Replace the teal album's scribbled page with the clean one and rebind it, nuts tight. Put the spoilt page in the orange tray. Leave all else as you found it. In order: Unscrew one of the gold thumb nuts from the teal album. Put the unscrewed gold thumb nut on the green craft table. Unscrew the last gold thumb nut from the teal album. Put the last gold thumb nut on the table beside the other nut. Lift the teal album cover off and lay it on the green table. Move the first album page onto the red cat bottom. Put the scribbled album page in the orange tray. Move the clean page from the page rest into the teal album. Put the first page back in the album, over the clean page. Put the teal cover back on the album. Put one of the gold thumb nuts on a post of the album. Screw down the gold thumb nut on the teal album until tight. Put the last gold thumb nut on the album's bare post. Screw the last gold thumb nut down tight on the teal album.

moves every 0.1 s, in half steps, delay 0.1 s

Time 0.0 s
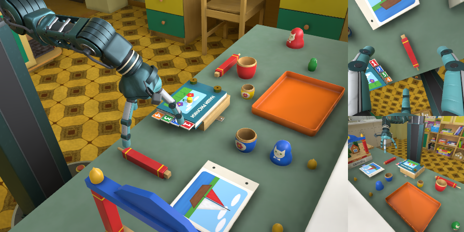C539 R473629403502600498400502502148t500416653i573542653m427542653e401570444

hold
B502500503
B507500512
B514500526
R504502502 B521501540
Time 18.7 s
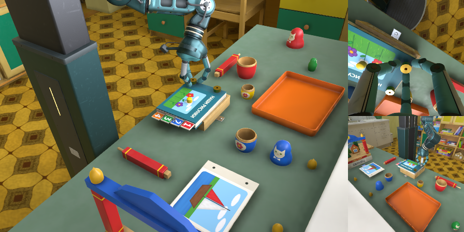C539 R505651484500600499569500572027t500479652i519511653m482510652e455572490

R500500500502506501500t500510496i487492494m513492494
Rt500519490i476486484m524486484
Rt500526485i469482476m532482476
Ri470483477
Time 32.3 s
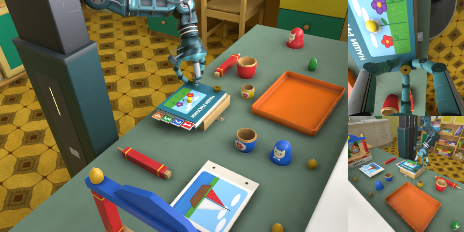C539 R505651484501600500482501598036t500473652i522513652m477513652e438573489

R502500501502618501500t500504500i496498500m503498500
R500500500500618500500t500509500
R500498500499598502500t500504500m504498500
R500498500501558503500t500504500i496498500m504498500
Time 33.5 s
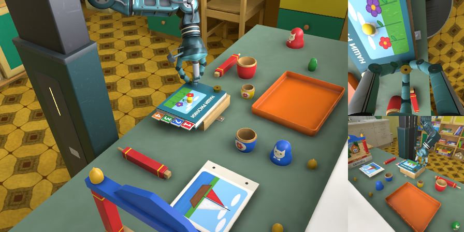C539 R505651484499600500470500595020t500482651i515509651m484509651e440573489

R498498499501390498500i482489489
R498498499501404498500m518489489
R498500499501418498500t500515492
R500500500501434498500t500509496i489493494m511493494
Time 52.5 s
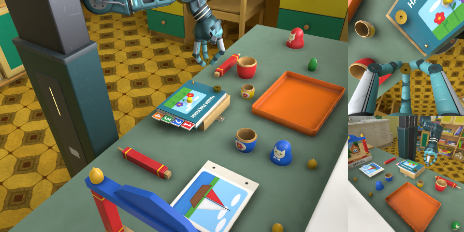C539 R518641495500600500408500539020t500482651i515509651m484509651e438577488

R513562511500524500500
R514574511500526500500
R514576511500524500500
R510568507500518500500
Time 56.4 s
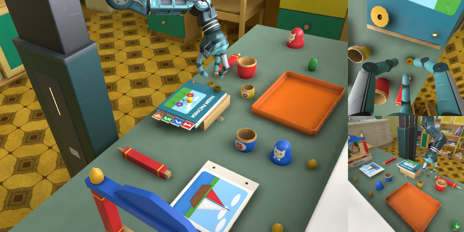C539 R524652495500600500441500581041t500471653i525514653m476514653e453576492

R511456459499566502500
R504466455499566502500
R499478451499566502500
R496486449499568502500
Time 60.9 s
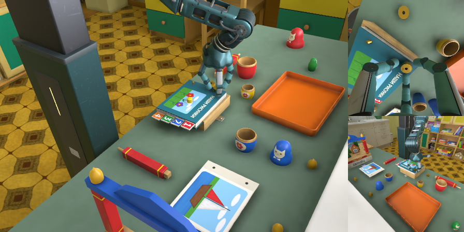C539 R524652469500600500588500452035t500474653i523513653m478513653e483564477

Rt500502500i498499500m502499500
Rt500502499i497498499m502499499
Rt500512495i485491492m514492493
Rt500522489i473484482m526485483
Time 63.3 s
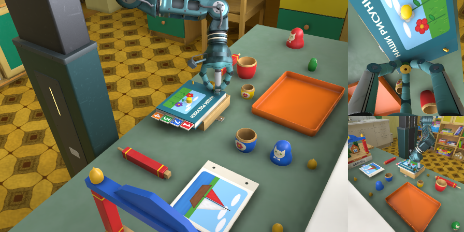C539 R524652469500600500515500599025t500479652i518511652m482510652e462574488

R502498501500618500500t500493501
R501498498501618503500t500497501
R501500498501616503500
R503498499500618500500
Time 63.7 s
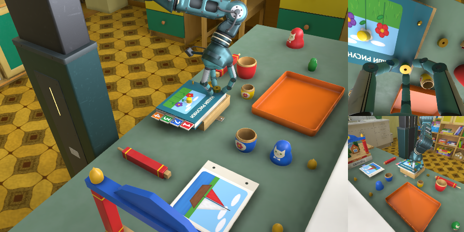C539 R524652469500600500589500546036t500473653i522513652m477513652e480567484

R500498500500618500500t500503500i498499501m501499501
R501498498500618500500t500506500i497498501m503498501
R501500498500610500500i496498500m504498500
R498500499502574501500t500506500i495497500m505497500
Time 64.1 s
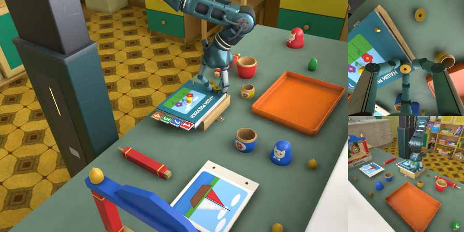C539 R524651469500600499594500466029t500478653i520512653m479512653e483564478

R498500499502526501500t500504500i495497500m505497500
R500500500500464500500t500504498i496498498m504498498
R502500501500412500500t500513493i485491491m515491491
R501500503500386500500t500522488i474485482m525485483
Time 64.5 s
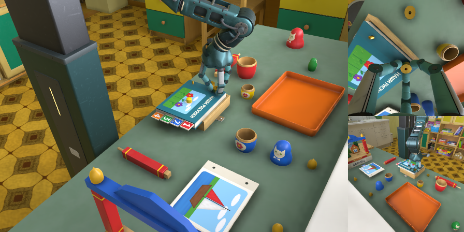C539 R524652469500600500596500471022t500481652i517510652m483510652e483564478

R500500500500382500500t500524486i472484479m529483479
R500498500500382500500t500525486i471483479m530483479
R500498500500382500500i471483478m529483478
R499498502501382498500
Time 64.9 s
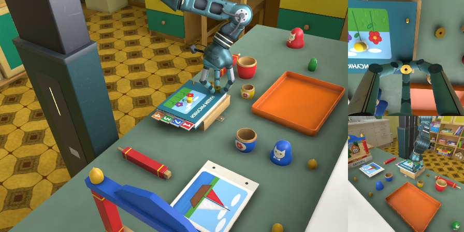C539 R524652469499600500586500551019t500483651i515509651m484509651e481566484

R497498501501382498500
R497498501498382499500
R498500499498382499500
R498500499500382500500
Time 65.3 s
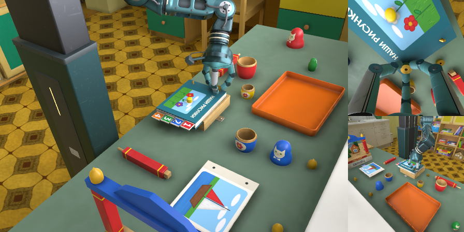C539 R524652469500600500509500600019t500483651i515509651m484509651e463573488

R498500499500390500500t500519490i477487485m523486485
R498498499501426498500t500507497i492495496m508495496
R497500501501466498500t500499500i501500500m499500500
Rt500499500
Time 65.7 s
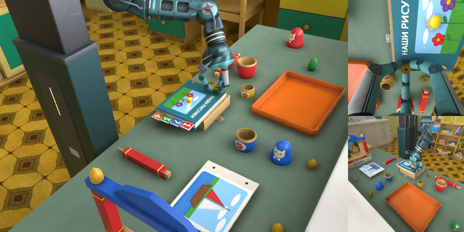C539 R524651469500600500456500590020t500482652i516509651m483510651e454576488

R499500502500498500500t500499500i501501500m499501500
Rt500498500i502501500m499501500
Rt500495500i504502500m496502500
Rt500493500i505503500m495503500
Rt500495500m496502500
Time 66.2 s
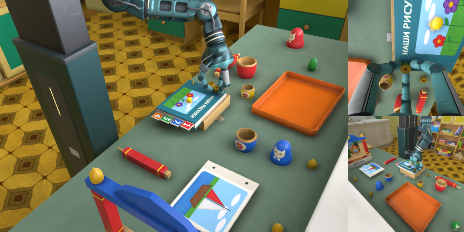C539 R524651469500600499454500589026t500478652i518511652m481511652e452576488

R500500500500506500500i503502501m498501501
R500500500502542501500
R502500501502586501500
R502500501500612500500
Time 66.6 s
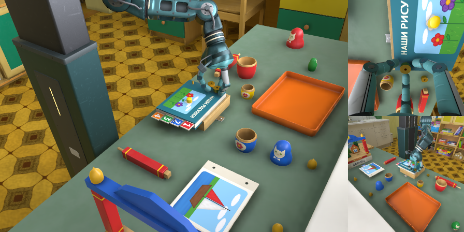C539 R524651469500600500472500596036t500474652i523513652m477513653e458575488

R502500501497616501500
R500500500499618502500
R501498498499618502500
R501498498500618500500
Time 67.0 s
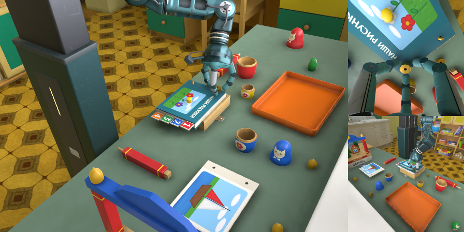C539 R524652470500600500543500590036t500474652i523513652m477513653e469572488

R501498498500616500500
R500500500502618501500
R501500498502618501500t500501500i498499500m502499500
R501500498499618502500t500504500i496497500m505497500
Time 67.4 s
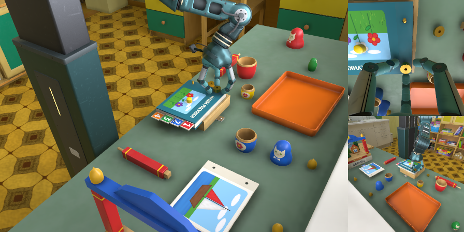C539 R524652470501600500598499518036t500474652i523513652m477513653e483565481

R501498498499612502500
R500498500502578501500t500504501i496497500m505497500
Rt500504501i496497500m504498500
R499500502500470500500t500505500i496498500
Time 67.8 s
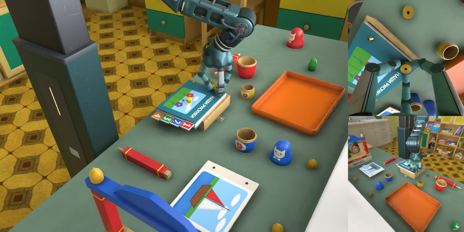C539 R524651469500600500590500456027t500477652i519511653m482511653e483564477

R499502502498416499500t500502499i497498499m504498498
R499502502500388500500t500506497i491495495m510494495
R499500502500382500500t500510494i486492491m516491491
R499500502500380500500t500514493i482490489m519489488
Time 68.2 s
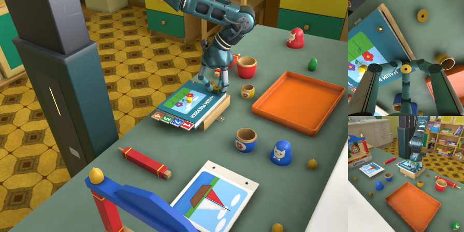C539 R524652469500600500600500499022t500480652i516509652m483510653e484564480

R499500502500380500500t500515492i481489488m521488487
R497498501500382500500t500514493
R497498501498382499500
R498498499498380499500
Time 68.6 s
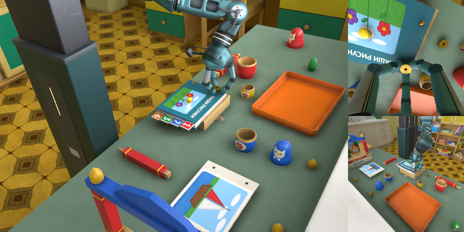C539 R524652469500600501560500580020t500482651i515509651m484509652e471571487

R498500499500382500500
R498500499501382498500
R498498499499386497500t500511495i485491492m516490491
R498498499499418497500t500504498i494497497m507496497
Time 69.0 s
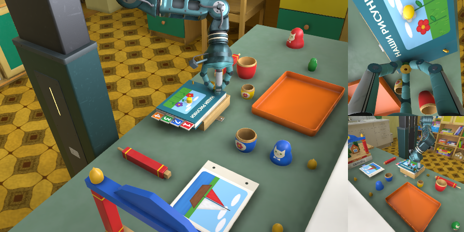C539 R524652469499600501491499600019t500482651i515509651m484509652e460574488

Rt500499500i501500500m499500500
R500500500500530500500t500499500
R499500502500584500500t500498500i501501500m499501500
R502500501500610500500t500498500i502501500m499501500
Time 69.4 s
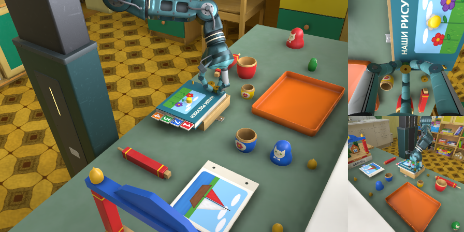C539 R524651469499600500464500593023t500480652i517510652m483510652e455575488

R502500501500616500500t500496500i505503500m495503500
R502498501499618502500t500495500m494503499
R500498500499618502500t500496501i504502501m496502500
R501498498499618502500i503502501
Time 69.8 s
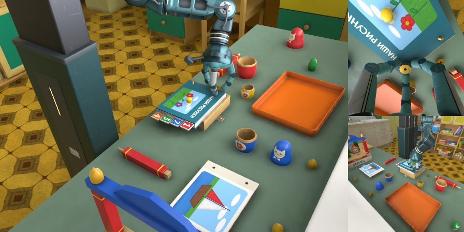C539 R524652470500600500543500590031t500475652i520512652m479512652e469572488

R501500498500618500500
R503498499500618500500
R501498498500616500500t500503500i498499500m501499500
R501498498500616500500t500506500i496498500m504498500
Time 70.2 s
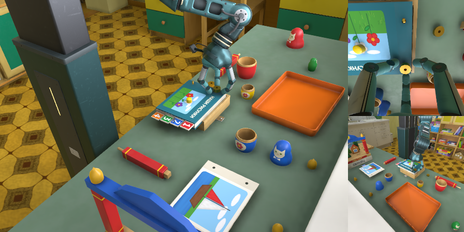C539 R524652470501600500596500528036t500473653i523513652m477513652e481566483

R500500500502612501500
R498500499501580503500t500506500i496497500m504498500
Rt500504500i496497500m504498500
R500500500501468498500i496498500m504498500
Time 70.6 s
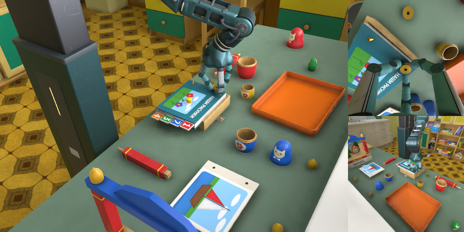C539 R524651469499600500589501454026t500480653i519511653m481511652e483564477

R502500501501416498500t500506497i494496497m507496497
R501500503500388500500t500513494i486492492m514492492
R502500501500382500500t500517491i481489488m519489488
R500500500500382500500m519489488
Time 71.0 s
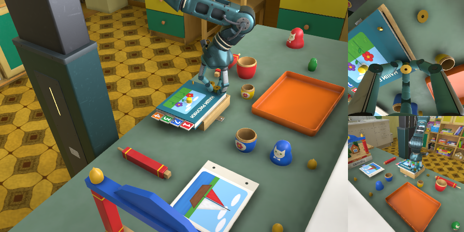C539 R524652469500600500600500510020t500482652i516509652m483510652e483565482

R500498500498382499500
R499498502498382499500
R499498502500382500500
R498500499500382500500
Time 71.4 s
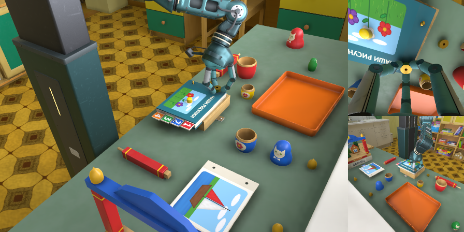C539 R524652469500600500567500574019t500483652i515509651m484509651e475569487

R498500499501382498500
R498498499501382498500
R497498501500388500500t500513494i485491492m515491492
R498498499498422499500t500505498i494497497m506496497
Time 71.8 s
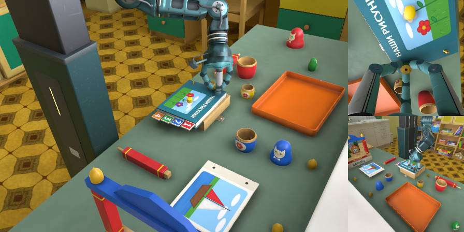C539 R524651469500600500479500598019t500483652i515509651m484509651e456575488

Rt500499500i501500500m499500500
R497502501501530498500t500499500
R499502502502584501500t500498500i502501500m499501500
R499500502502612501500i502501500m499501500
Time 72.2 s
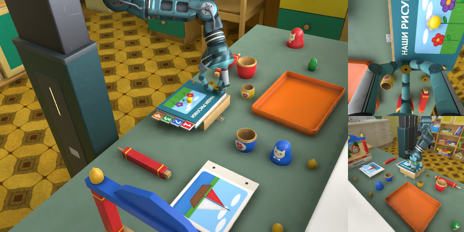C539 R524651469500600500464500593023t500481652i517510652m482510652e454575488

R500500500499618502500t500495499i505503500m496502499
R500500500499618502500t500494500m495503500
R502498501499618502500i504502500
R500498500500618500500i503501501m498501501
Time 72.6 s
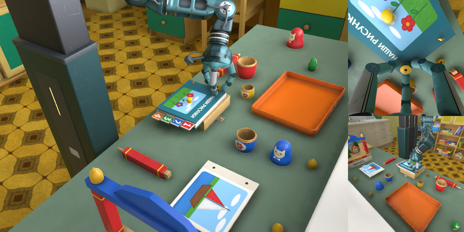C539 R524652470500600500543500590031t500476652i520512652m479512651e469572488

R501498498500618500500
R501500498502618501500
R501498498501618503500t500502500i498499500m501499500
R501498498499616502500t500505500i496497500m504498500
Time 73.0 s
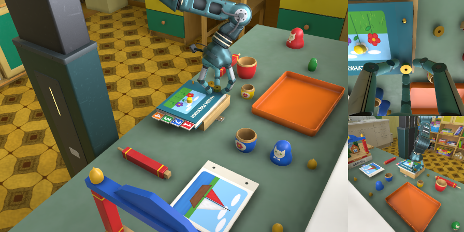C539 R524652470501600500596499528036t500474652i523513653m477513652e481566483

R501498498500612500500
R500500500500578500500t500505500i496497500m504498500
R500500500500538500500t500505500i496497500m504498500
Rm504498500
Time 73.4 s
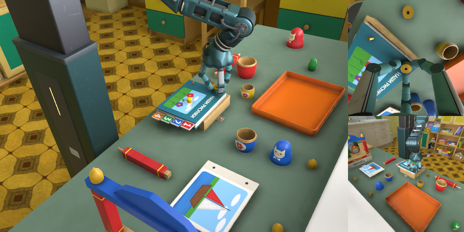C539 R524651469500600499589500454026t500479652i518511653m481511652e483564477

Rt500503499i496498498m504498499
Rt500506497i490494495m508495496
Rt500510495i486492492m513493493
R500500500500496500500t500511494i485492492m514492492
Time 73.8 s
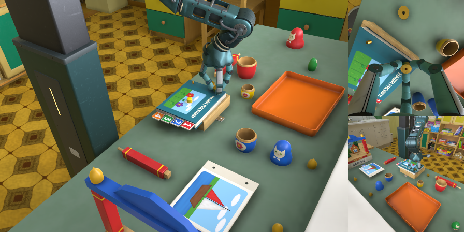C539 R524651469500600499588500452022t500481652i517510652m483510652e483564477

R500500500500458500500m513493493
R500500500501414498500
R500498500500388500500
R499498502500384500500t500511495i485491492m513492493
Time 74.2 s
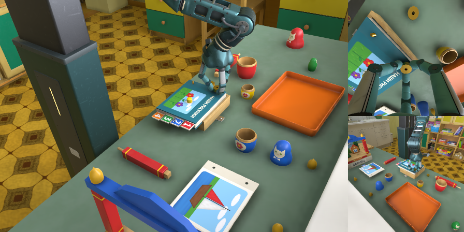C539 R524652469500600500598500479020t500482651i516509652m484509651e484564479

R499500502500382500500t500513494i483490490m515491491
R497500501500382500500t500514493i481489489m517490490
R497500501500382500500t500515493i480488488m518489489
R497500501500384500500
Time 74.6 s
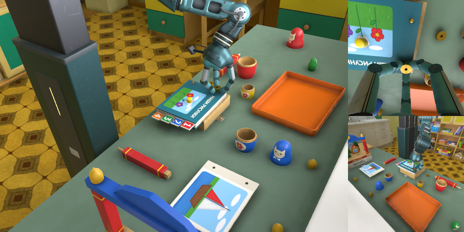C539 R524652469500600500581499559020t500482651i516509652m484509651e478568485

R497500501498382499500
R498500499498382499500
R498500499500382500500
R498500499500386500500t500512494i484490491m515491492
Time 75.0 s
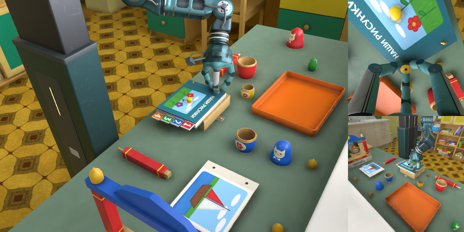C539 R524651469500600500511500599020t500482651i516509652m484509651e464573488

R498500499501420498500t500505498i494496497m506497497
Rt500499500i501500500m499500500
R499500502501532498500t500499500
R499502502500584500500t500498500i501501500m499501500
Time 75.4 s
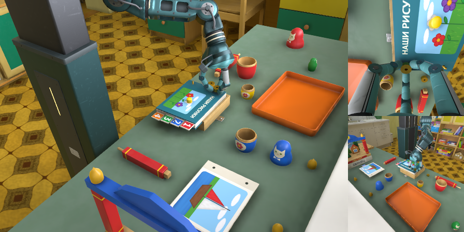C539 R524651469500600500456500590022t500481652i516510652m483510652e453576488

R499502502500612500500t500498500i502501500m499501500
R500500500500618500500t500496500i505503500m496502500
R502498501500618500500t500495500i505503500m495503500
R503498499499618502500m496502500
